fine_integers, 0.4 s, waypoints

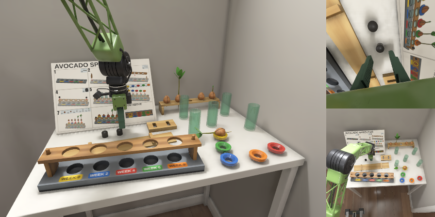R 930 64 43, 0 0 -100, 89 46 0, 42. Base. Camera 323 -252 402, 89 21 -40, 23 -97 -1
93019,6400,4290,-16250,-26864,-29,4198,0,0,0

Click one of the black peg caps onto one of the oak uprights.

92580,7583,4326,-16262,-26853,-35,4198,-10,-18,2
